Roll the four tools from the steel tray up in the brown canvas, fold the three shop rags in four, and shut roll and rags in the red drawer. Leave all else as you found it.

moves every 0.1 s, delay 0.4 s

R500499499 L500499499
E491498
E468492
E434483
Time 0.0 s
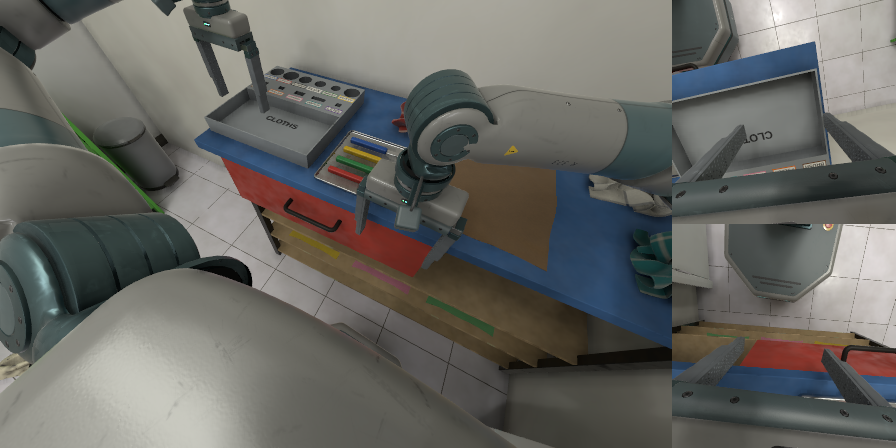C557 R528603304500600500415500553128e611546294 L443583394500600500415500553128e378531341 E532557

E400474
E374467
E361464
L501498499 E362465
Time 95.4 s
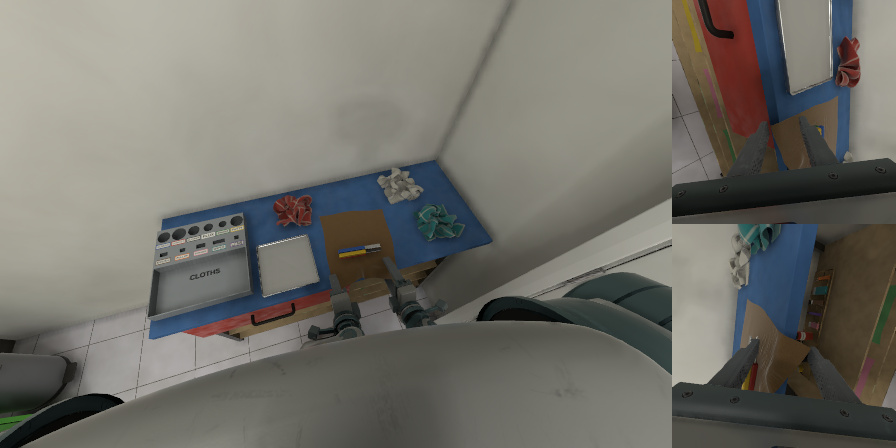C558 R545698327481547586516588456080e595636199 L499693311484564575481424562050e430656232 E488558

R500491498 L499496500501499500500
R501493497 L499496500
R502494496500500500497 L500496500
R503496495 L500496500
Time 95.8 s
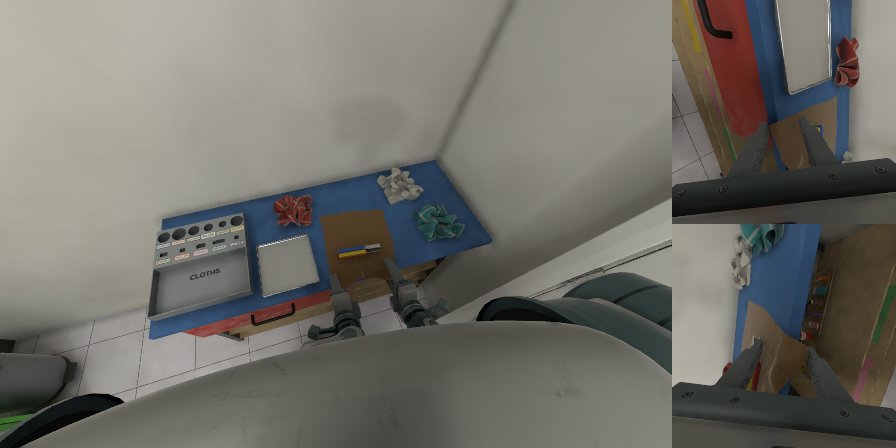C558 R545695326481547586516588455070e598635199 L499692311484564575481424562050e431656232 E488558

R503496495 L499496500
R503497494 L499496500
R503497494501500500497 L499496500
R503497494 L499496500
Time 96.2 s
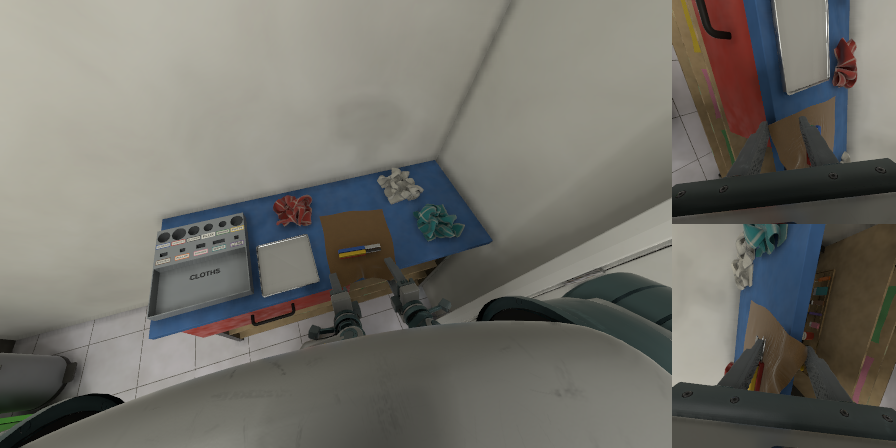C558 R545693325481548586516588455067e599634199 L499691311483564575481423561050e431656232 E488558

R503496494 L499497500500500500497
R504496494500500500500 L499497500
R504495494500500500496
R504496494 L500497500
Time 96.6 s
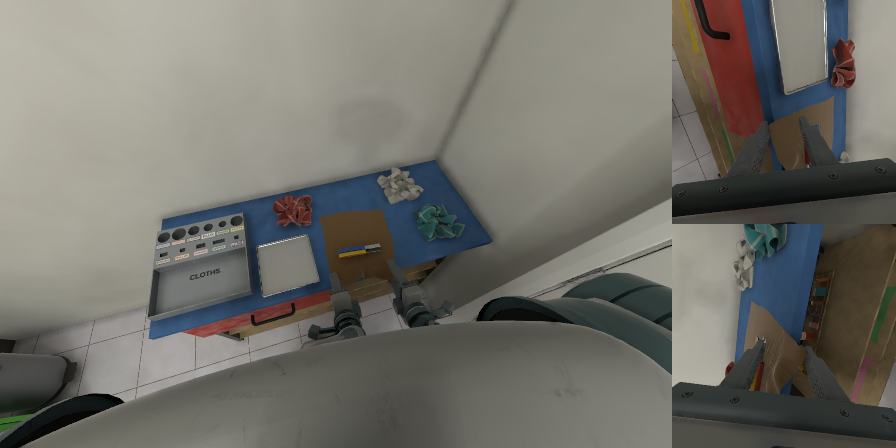C558 R546693324481547586515588455064e600633197 L499690311483564575481423561050e431656232 E488558

R503496494500500500495 L500497500500500500495
R503495494 L500496500
R503494495500500500495 L499496500
R504493495 L499496501
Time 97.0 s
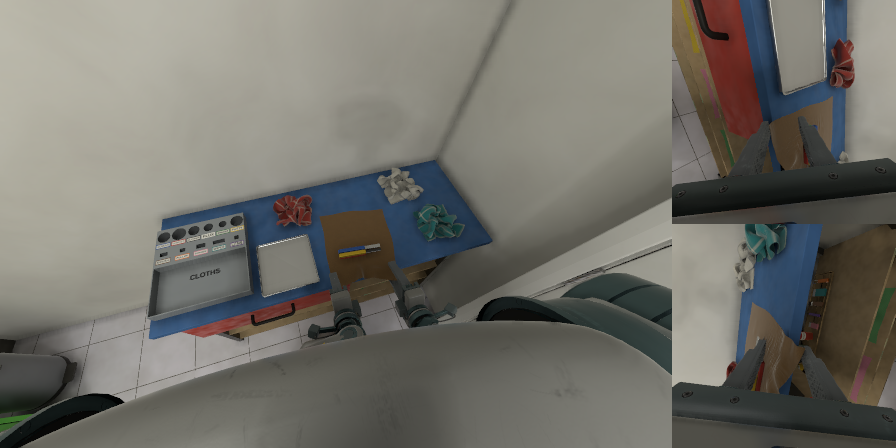C558 R548692322481547586515588455060e601631195 L499689311483564575481423561047e431656233 E488558

R504493495 L499496501
hold
L500498500500500500497
hold
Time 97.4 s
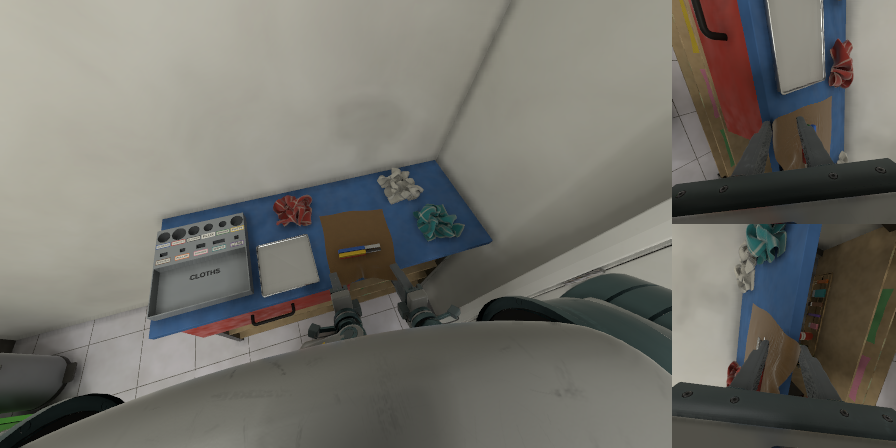C558 R549690321481547586515588455050e602630194 L499688312483564575481423561042e431656233 E488558

hold
L499499499
hold
hold
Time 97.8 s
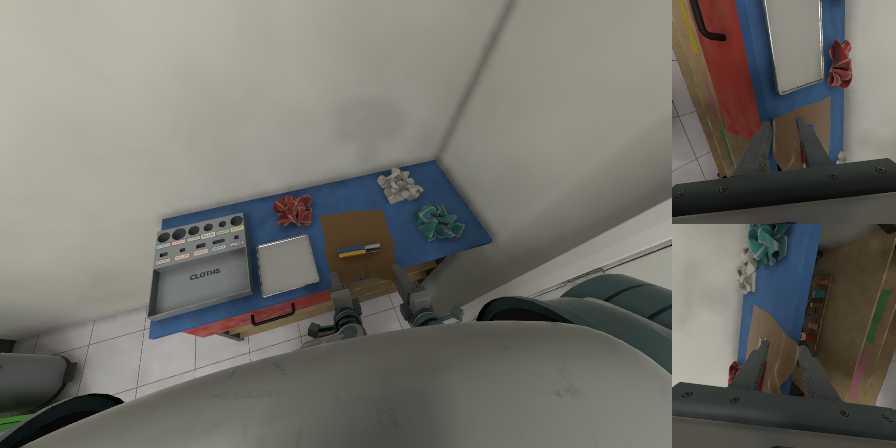C558 R550689320481547586515588455050e603628193 L499687312483564575481423561039e431656233 E488558

hold
R500502495500500500505 L500499494501501500503
R502506491500500500510 L501499489502501500506
R503508487 L502498484503501501500
R503509486501500500500 L502498483504501501500
R502507488 L501500484508503502500
R501506492500500500504 L501503487512506502500
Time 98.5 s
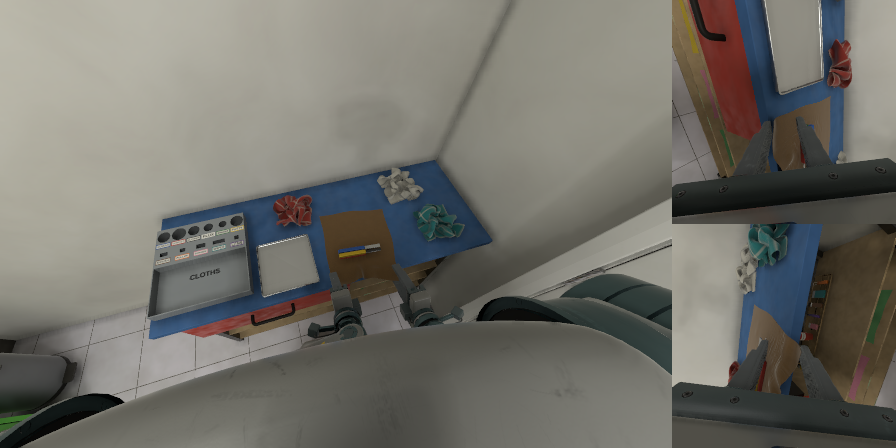C558 R550689319481547586515588455055e603628192 L499687312483564575481423561042e431656233 E488558

R501504495500500500500 L500504489516508503500e479497495
R501503497 L500505490518510503503
R501503497 L500505491519510503500
R501503497500500500504 L500505490519511503500
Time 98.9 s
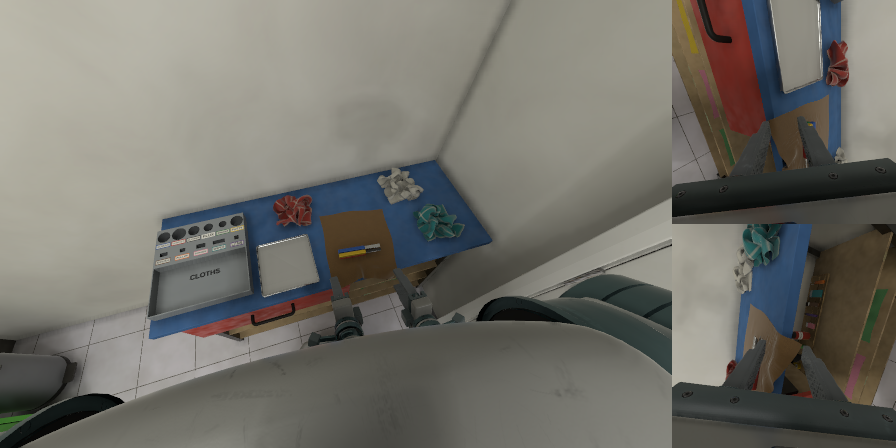C558 R551692316481547586515588455060e599627188 L500687307484561578483421558045e431656229 E488558

R501503497 L501504489519511503500
R501503498 L501504489519511503500
R501503498 L501504488519511503500
R501503498 L502504489518511503503
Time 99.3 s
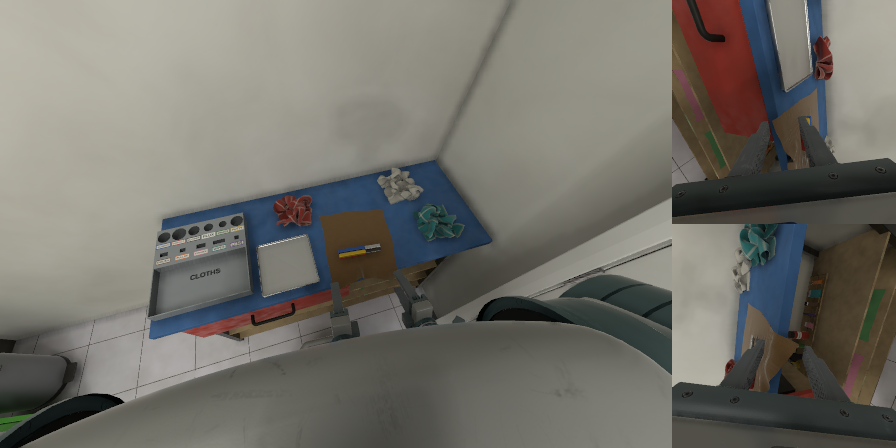C558 R552693314481547586515588455064e597627187 L500689304489545589490411544048e424655228 E488558

L501503491514508502500
R500501499500500500503
hold
hold
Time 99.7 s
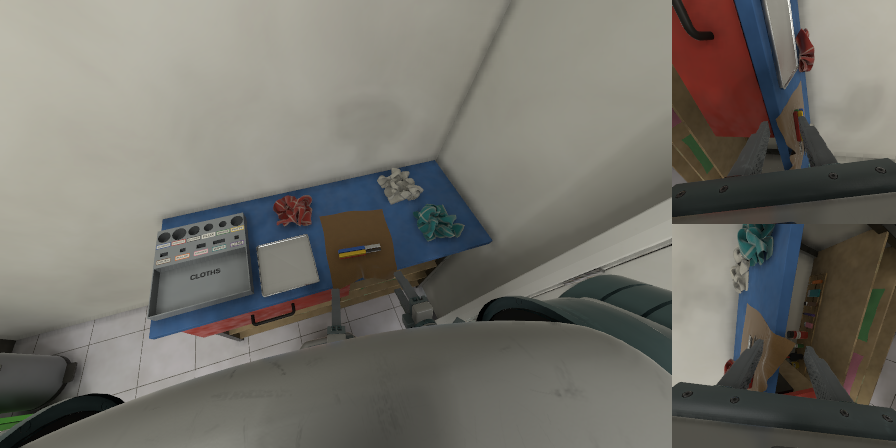C558 R552694314481547586515588456068e596627186 L501690301499526597497403526048e419654227 E488558

hold
hold
hold
hold
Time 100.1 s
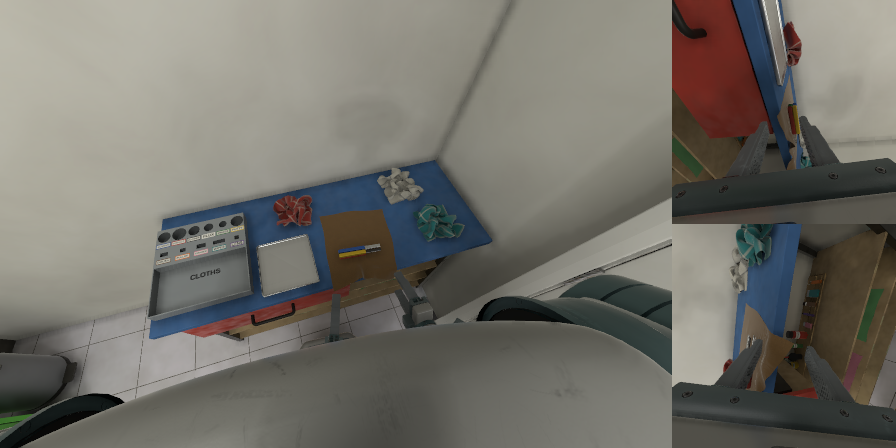C558 R552695313481547586515588455071e596627186 L501691299505514599500401514051e418654227 E488558

hold
hold
L499500501
L499500502
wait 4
L500501503501494501494
L500503506502489501489e528506499
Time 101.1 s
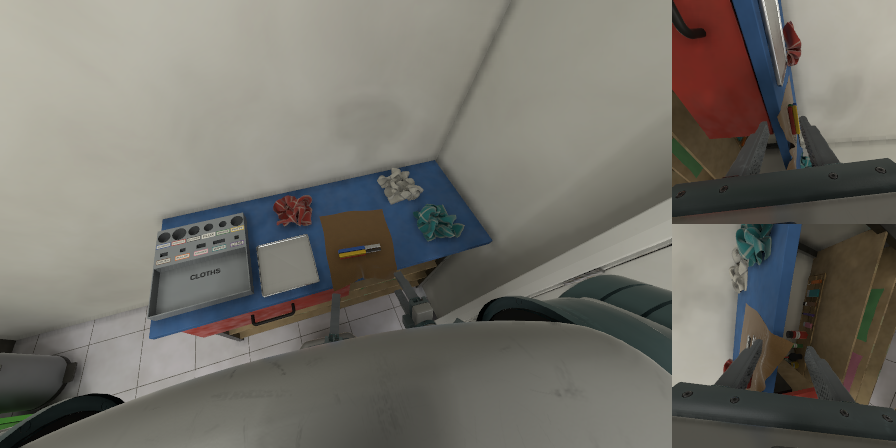C558 R552695313481547586515588455071e596627185 L501691299505514599500401514051e418654228 E488558

L500505509503484501500
L499506510503482501495
L499506510503481500500
L499505510502482500500
L499503509502487500500
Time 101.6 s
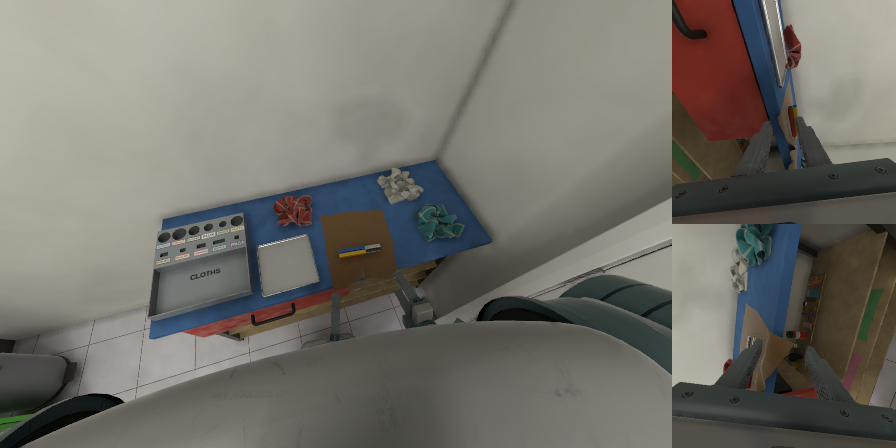C558 R552695313481547586515588455071e596627185 L501691300501513599500401513040e421654227 E488558

L498502508501492500497
L498501508
L498500508
L498500508
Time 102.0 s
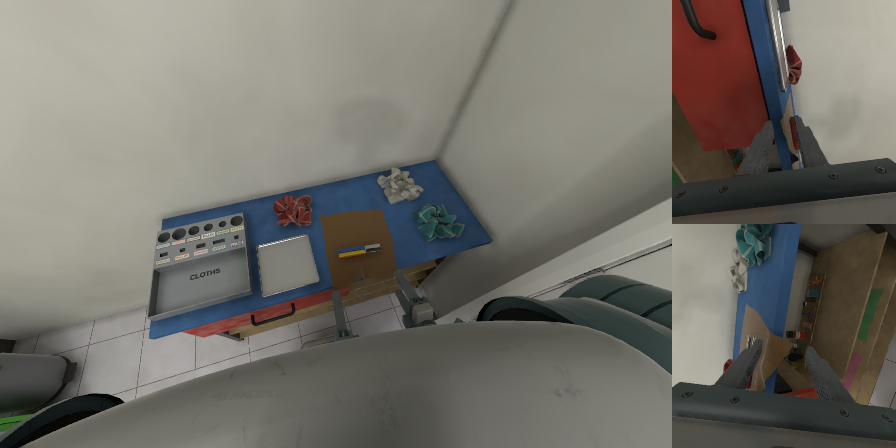C558 R552695313481547586515588455071e596626185 L501693303484510598499400510035e435656227 E488558

L498500507
L498500505
L499500503500500500497
hold
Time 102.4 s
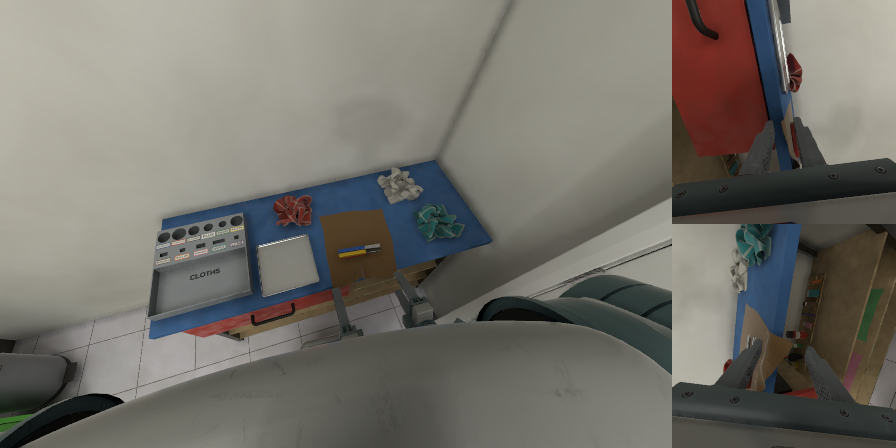C558 R552695313481547586515588455071e596626185 L500694306475508596498400508032e440656227 E488558

hold
L499499500
hold
hold
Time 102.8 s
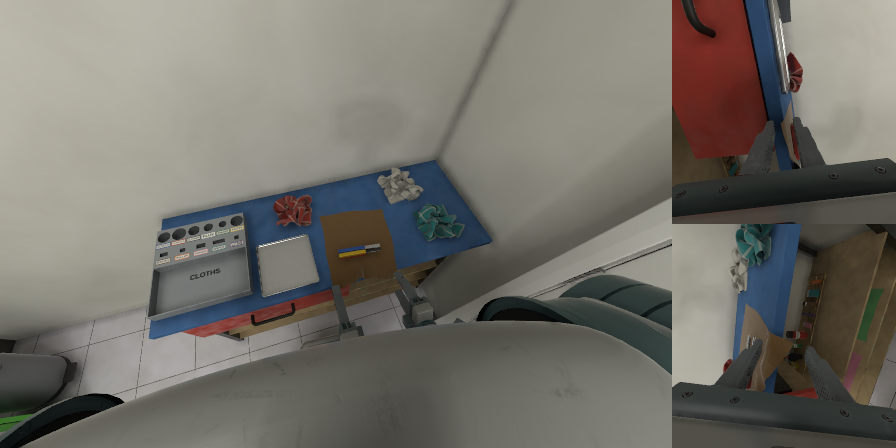C558 R552695313481547586515588455071e596626185 L500694308475508596498400508029e440656228 E488558

hold
L499500500500500500471
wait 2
L500500499
hold
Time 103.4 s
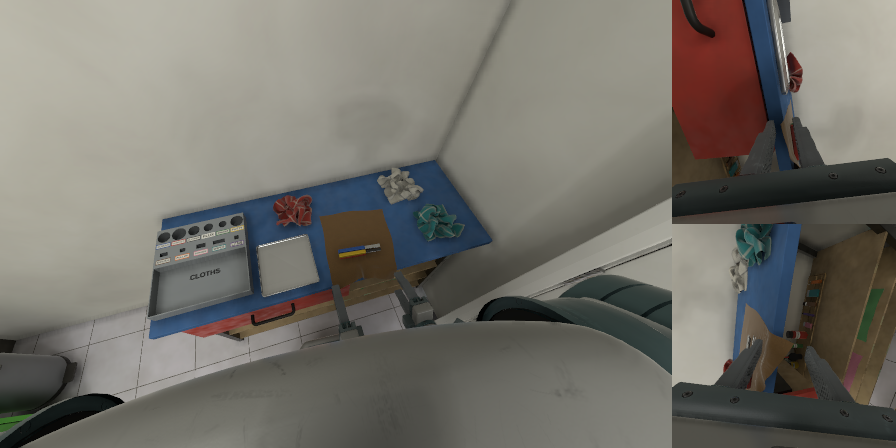C558 R552695313481547586515588455071e596626185 L500694308475508596498400508029e440656228 E488558

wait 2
R500500499
R500503499499501499500
R501509498498502499500e500502503
R502516497497503498500e502504506
R504524495496504497500e504505509
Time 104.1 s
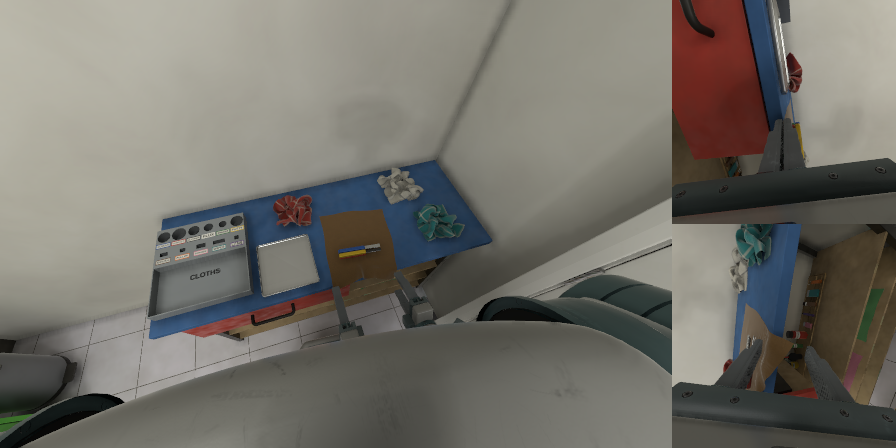C558 R552695313481547586515588455071e596626185 L500693308475508596498400508002e440656228 E488558

R506530494495506497500e506507513
R509533493495507496500e508508516
R512534494496509495500e510509519
R514532495499510494500e511510522
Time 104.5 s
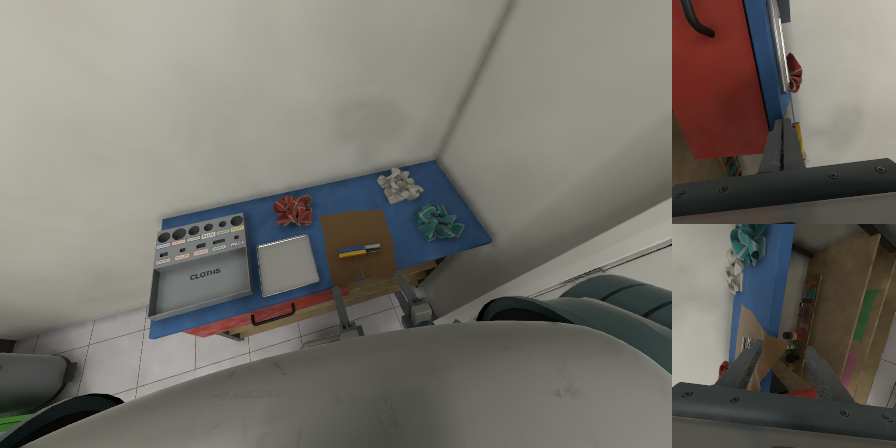C558 R553698313483549586515587453071e596627186 L500694308475508596498400508002e440656228 E488558

R515527498503511494500e512511524
R516519500507510494500e512511526
R514510503511509496500e512511526
R511501505515507497500e512510526
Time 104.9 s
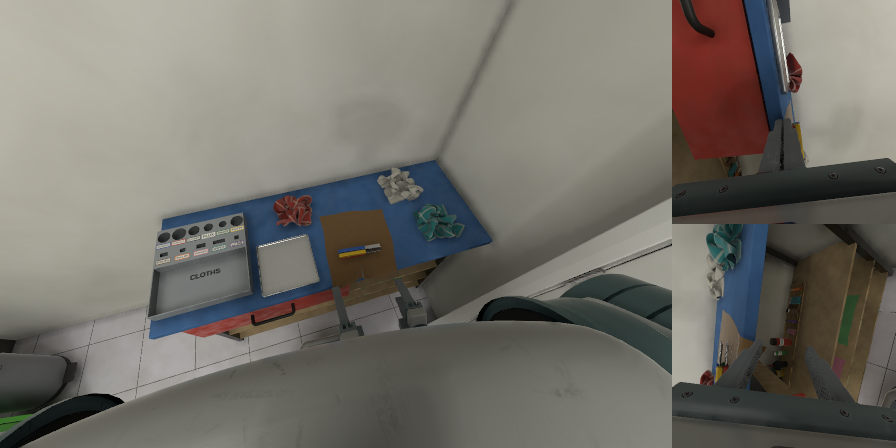C558 R555708311492553584515584448071e597629190 L500694308475508596498400508002e440656228 E488558

R506492506519504500500e511509527
R500485506522501502500e511508526
R493479505523498505500e510507525
R488475503523495506500
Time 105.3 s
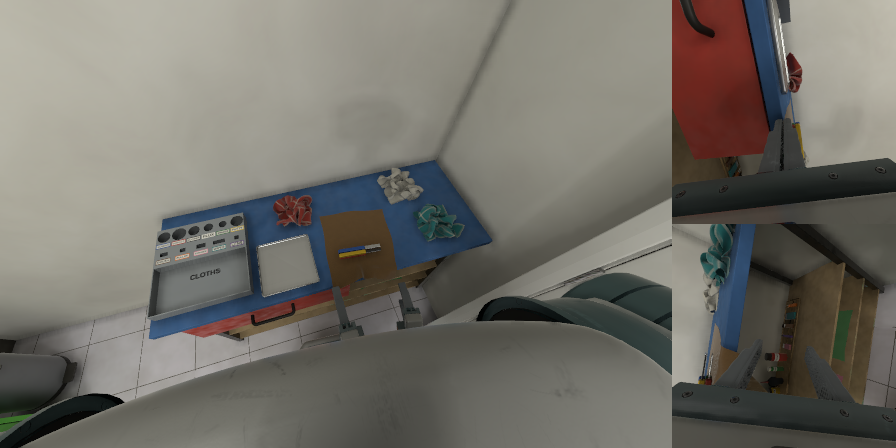C558 R560715311504547588515587453071e601633198 L500694308475508596498400508002e440656228 E488558

R484473499522492508500
R483474497520490509500
R482477494518490509500
R484480494515490508500
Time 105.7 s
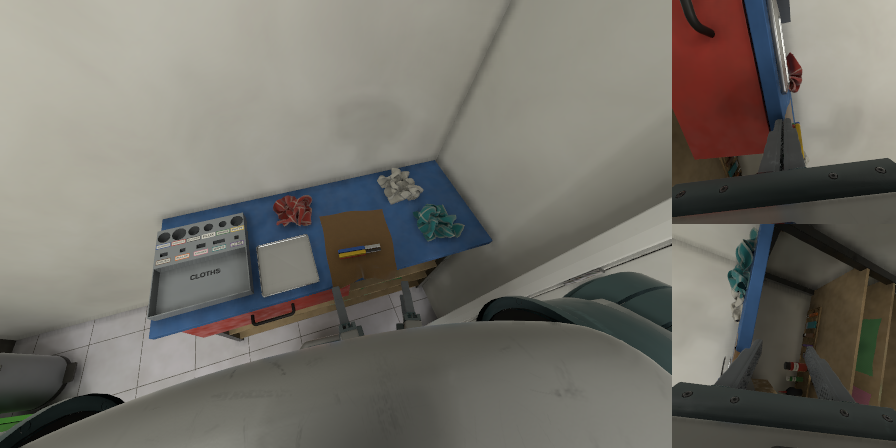C558 R561711313505526596512596473071e604635206 L500694308475508596498400508002e440656228 E488558

R486484494511492506500
R490489495507494504500
hold
R497497498502498501500
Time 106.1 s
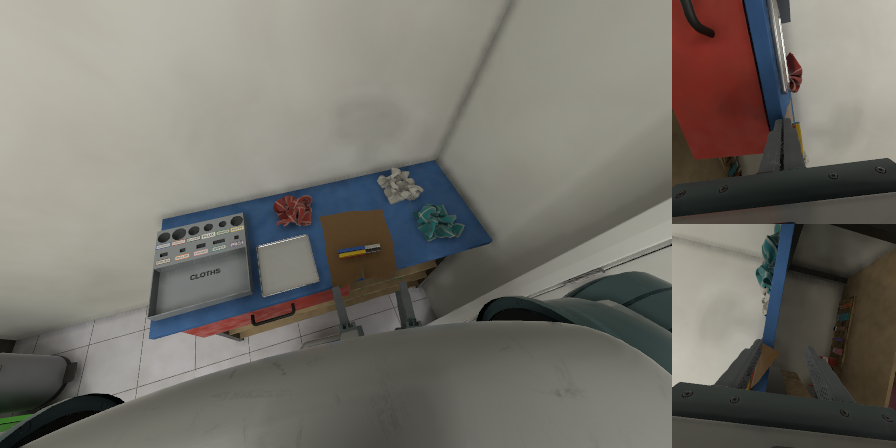C558 R556703312494505600505600495071e607637212 L500694308475508596498400508002e440656228 E488558

hold
hold
hold
R499499505500500500497e498501499
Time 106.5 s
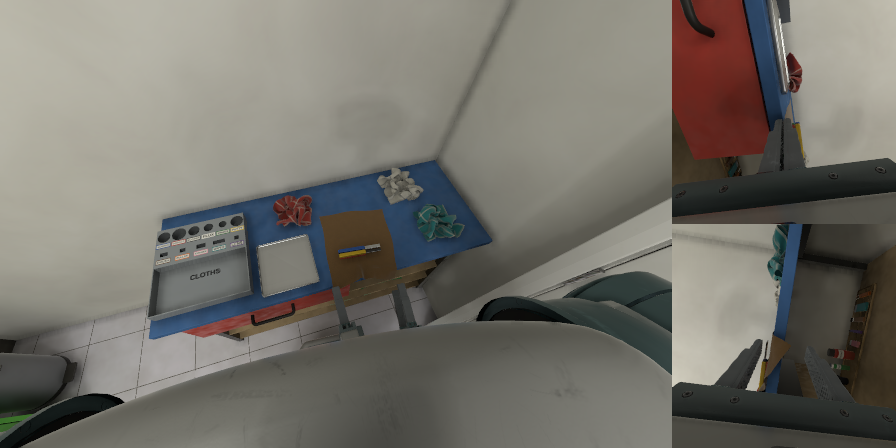C558 R553700310488497599500600503071e608637215 L500694308475508596498400508002e440656228 E488558

R498498510500500500494
R497497515
R497497517
R497497518
R497498517500500500495
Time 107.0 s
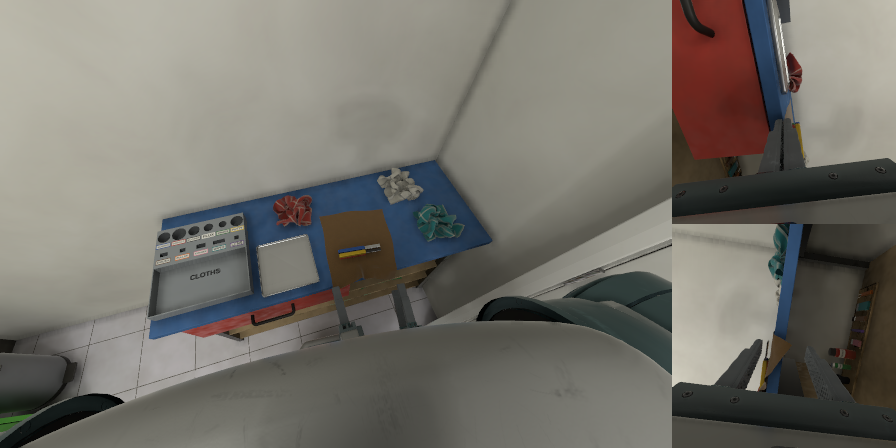C558 R553700311487497599500600503068e608638216 L500694308475508596498400508002e440656228 E488558

R497498517
R497498516
R498498512
hold
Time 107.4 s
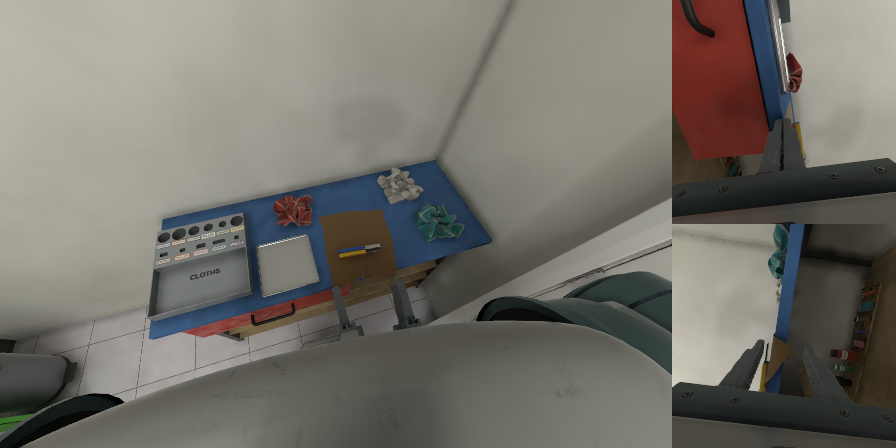C558 R552699316487496599500600503065e608638217 L500694308475508596498400508002e440656228 E488558

hold
hold
R499499500
hold
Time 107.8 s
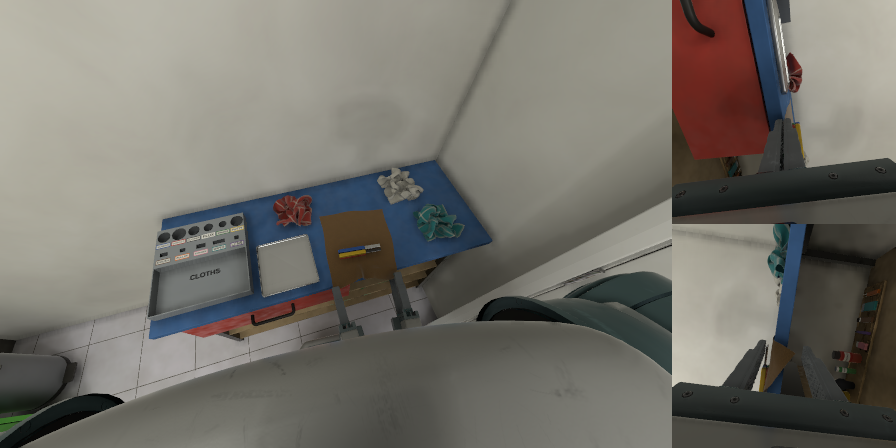C558 R551699321487496599500600504060e607640220 L500694308475508596498400508002e440656228 E488558

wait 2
R499499499500500500480
R499498499500500500460
hold
R500497500500500500479
R500497500
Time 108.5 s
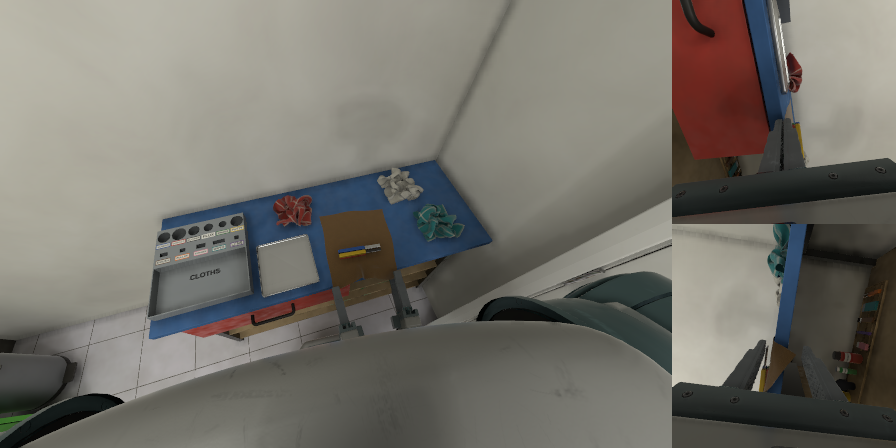C558 R551698321487497599500600503060e607640220 L500694308475508596498400508002e440656228 E488558

hold
R499498499
hold
hold
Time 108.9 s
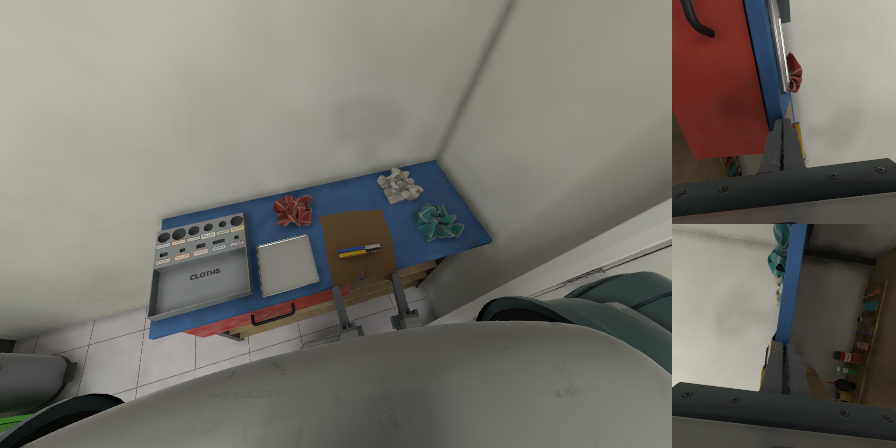C558 R551698321487497599499600503002e607640220 L500694308475508596498400508002e440656228 E488558

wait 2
R501495501495499499500 L499498501496501499500
R502491501491498498500 L498496503493501498500
R503488501487497498500 L498494504490502498500
R502486500485496497500 L498492505490502497500
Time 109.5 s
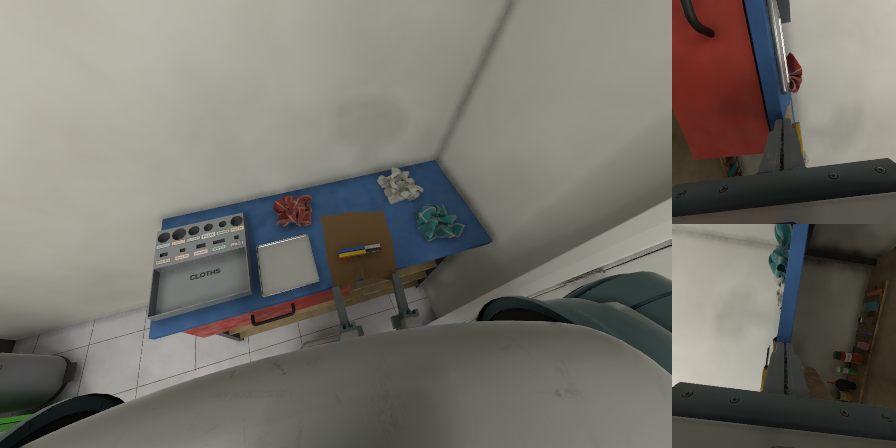C558 R551698321487497599499600503002e608639220 L500694308475508596498400508002e440656228 E488558

R503485500485496497500 L498492505490502497500
R502485499484495497500 L498492505490502497500
R502485499485495498500 L498492504490502498500e488499504
R502484499485496498500 L498491504490501497500
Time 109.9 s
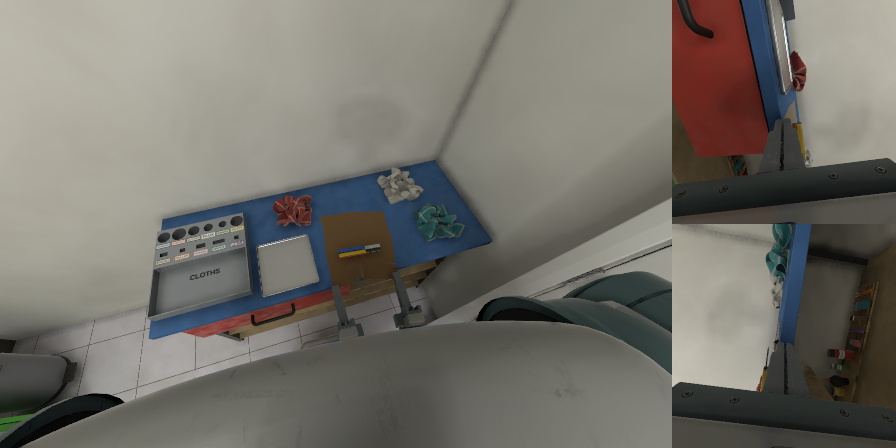C558 R552695322485506599501600494002e612636217 L500693309476516596497401515002e437656228 E488558

R502484501485497497500 L498490504489501497500
R502484504485498497500 L498489505487501497500
R501485505485499497500 L498488505485501497500
R501487505485499497500 L499488505485500497500
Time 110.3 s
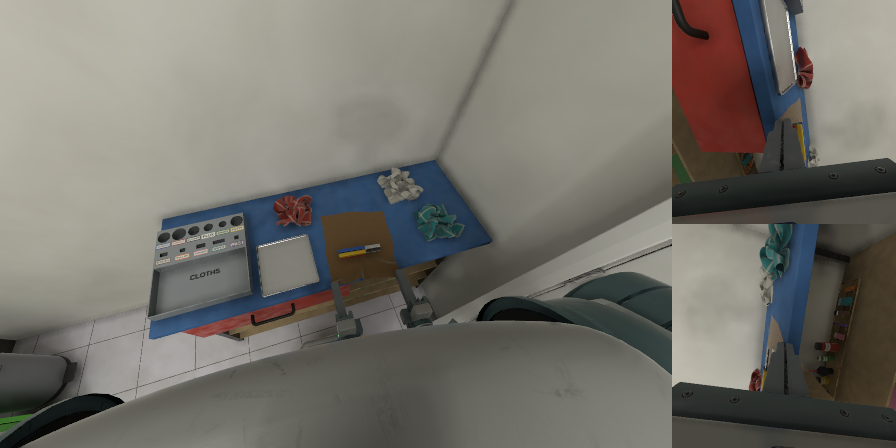C558 R553691322481523595505597477002e619629212 L499690310479527594495404526002e433656228 E488558

R500491503488499498500 L499490504489500497500
R500496501 L500494502
hold
hold
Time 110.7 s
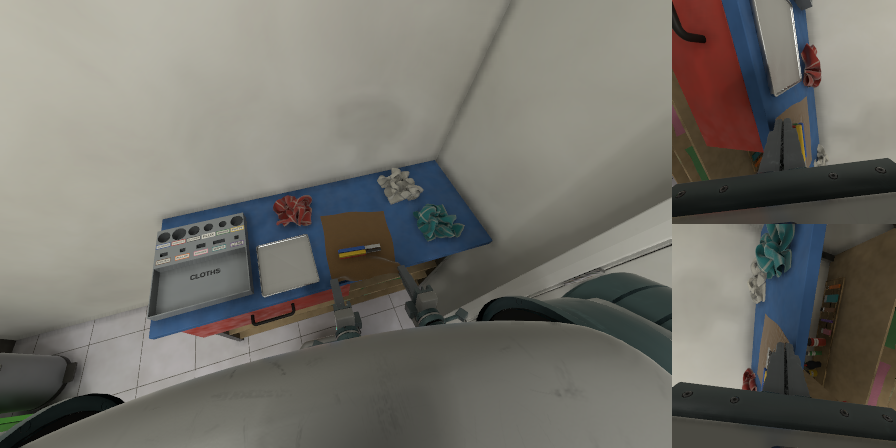C558 R554686323481539590508592462002e624625211 L499687312481540589492409540002e430656229 E488558

hold
hold
hold
hold
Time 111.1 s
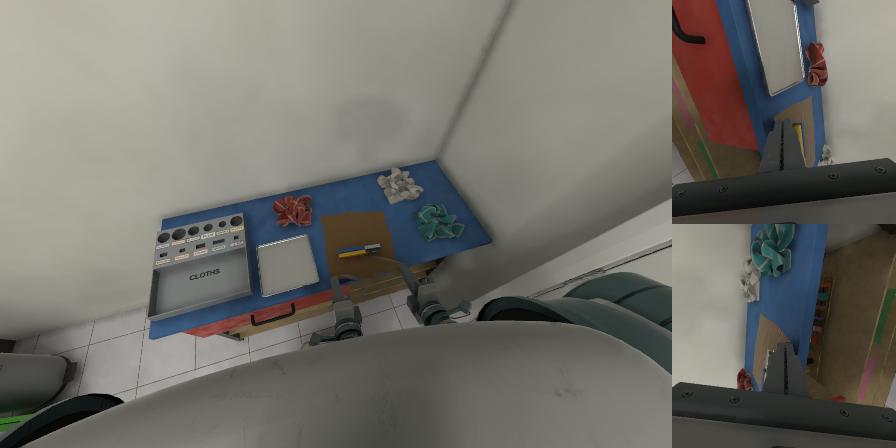C558 R554685324481546586510589455002e629622217 L499685312481547586490412546002e430656229 E488558

Re493502491
Re483505477
Re473508466
Re467509461
Re464509462
Re463508464
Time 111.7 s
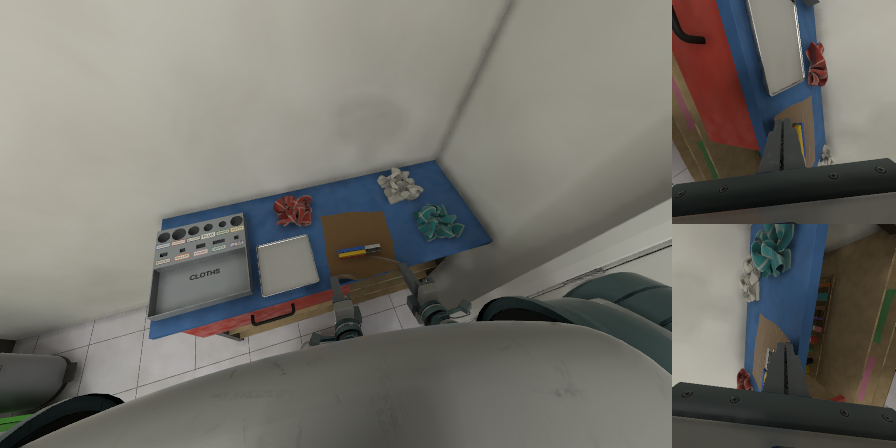C558 R554685324481547586510588454002e629622217 L499685312481547586490412546002e430656229 E488558

Re463508468
Re464507471
Re471506478
hold
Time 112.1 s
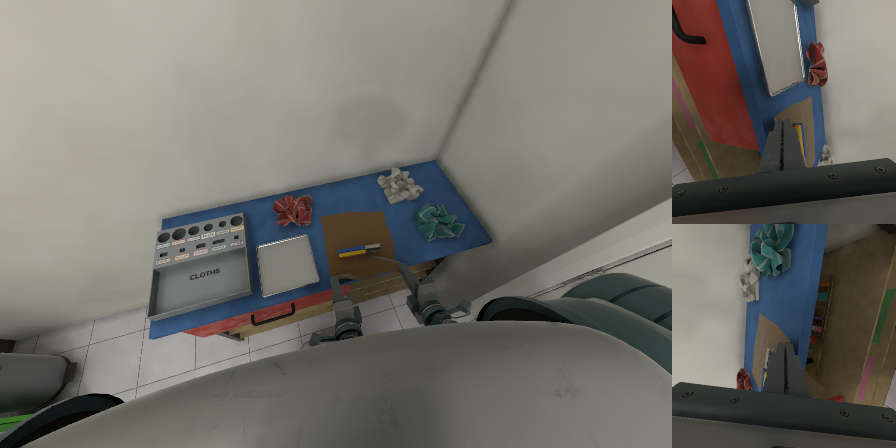C558 R554685324480547586510588454002e620625206 L499685312481547586490412546002e430656230 E488558

hold
hold
hold
hold
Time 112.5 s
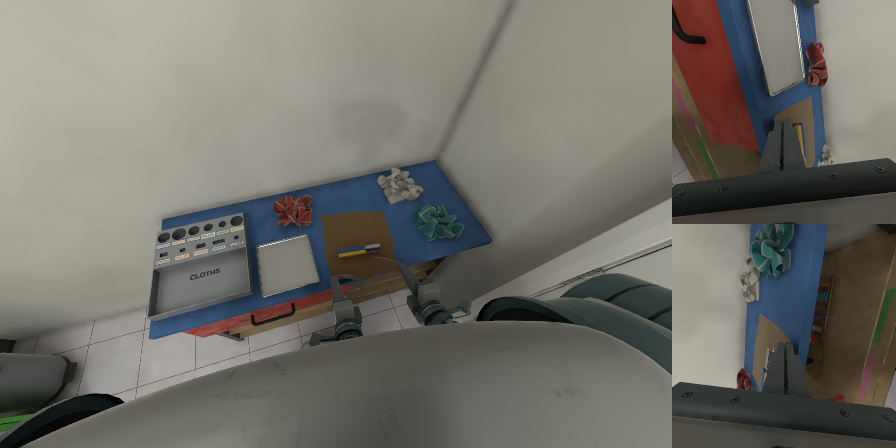C558 R554685324480547586510588454002e610627197 L499685312481547586490412546002e430656230 E488558

hold
L499500500
Re495497499 L499501500e500494502
R499500500e492493499 Le500489501
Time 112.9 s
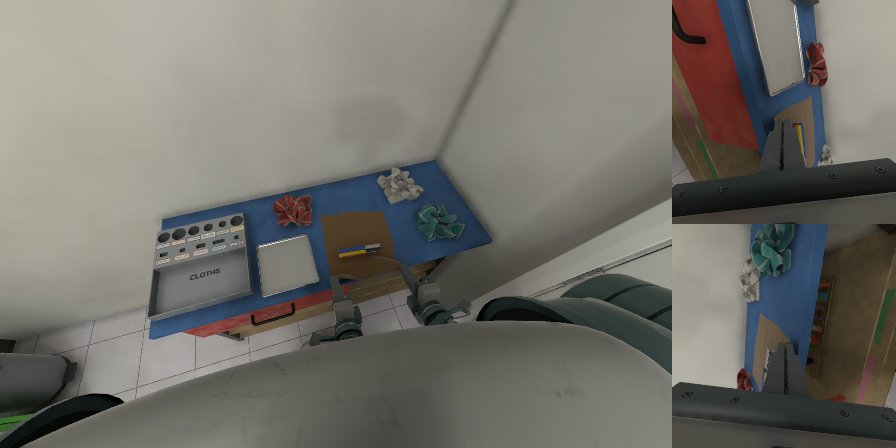C558 R554685324481547586510588454002e608628196 L499685312481547586490412546002e430656230 E488558

Re488489499 Le500482501
Re486486499 L499500499e501479500
Re484484498 L499500499499500500500e501476499
Re483484499 Le502476499
Re484484499 Le502477499
R500499499e486486500 L499499499e502480500
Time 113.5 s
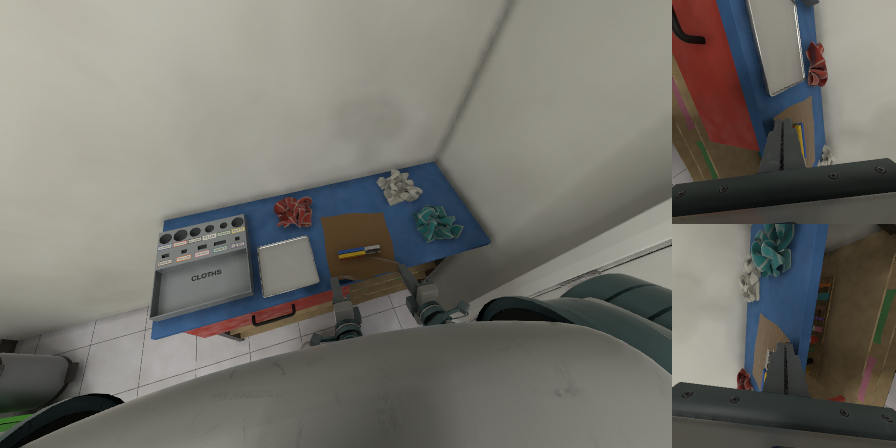C558 R554688324481546586510589455002e606629195 L499689313481547586490412546002e430656230 E488558

Re490489500 Le501484500
hold
R499499499
hold
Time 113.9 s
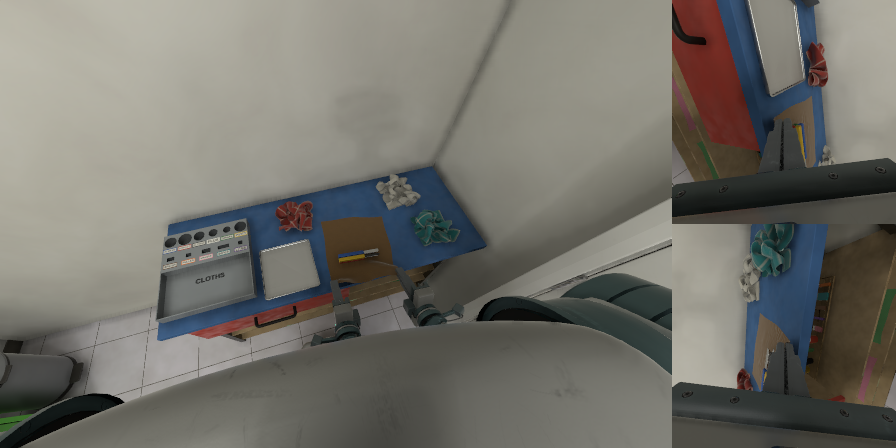C558 R554696324481546586510589455002e600632195 L499696313481547586490412546002e431657230 E488558

hold
hold
hold
Le497498515
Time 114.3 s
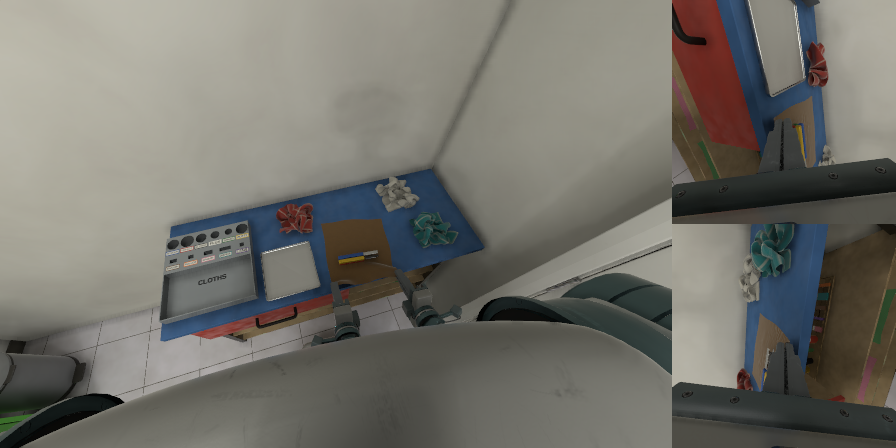C558 R554699324481547586510588454002e598632195 L499699312481548586490412547002e431656230 E488558

Le493496533
Le491493549
Le492491557
Le495488559
Le499486560
Le503483559
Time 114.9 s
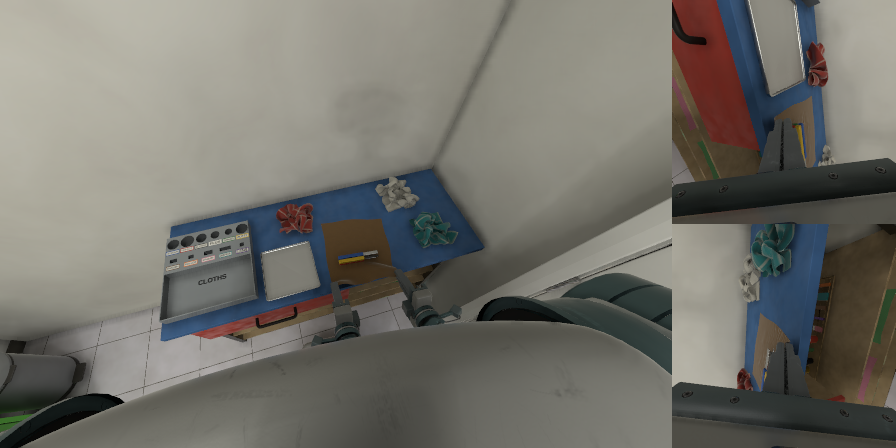C558 R554699324481547586510588454002e598632195 L499699312481548586490412546002e430655233 E488558

Le506481558
Le510480556
Le514478555
Le517477553
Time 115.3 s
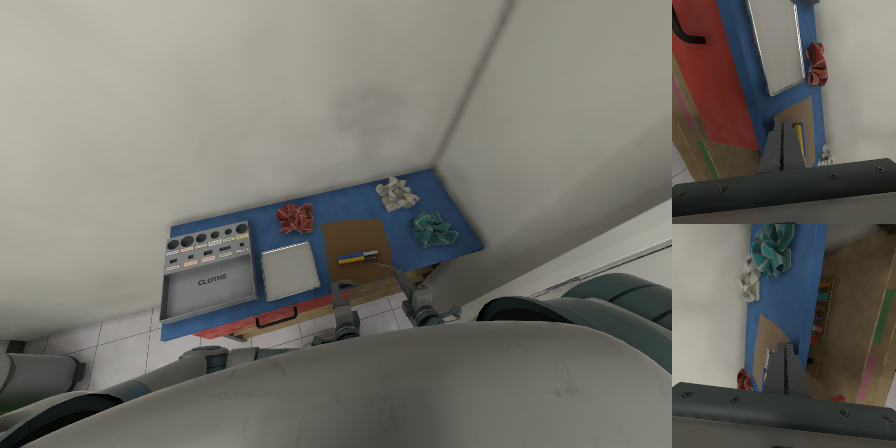C558 R554699324481547586510588454002e598632194 L499699312482547586490412546002e428652250 E488558

Le521475550
L499499500e524474547
Le525474543
L498499500e520480531
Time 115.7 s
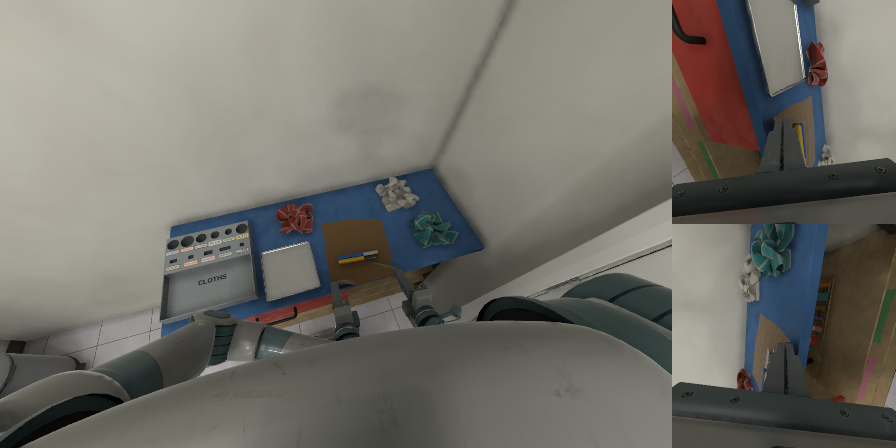C558 R554699324481547586510588454002e598632194 L499699312482547586490412546002e430646268 E488558

Le513488518
hold
hold
hold
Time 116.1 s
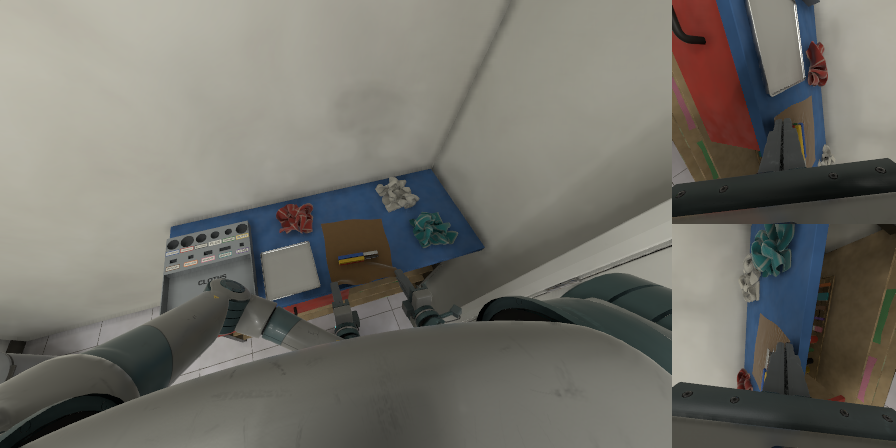C558 R554699324481547586510588454002e598632194 L499699312482547586490412546002e437639283 E488558

hold
R500496502495500498500 L499497501496500499500e491500500
R501494504491500497500 L499494503491500498500e481500499
R501491506486500496500 L498491505487500497500e473501497
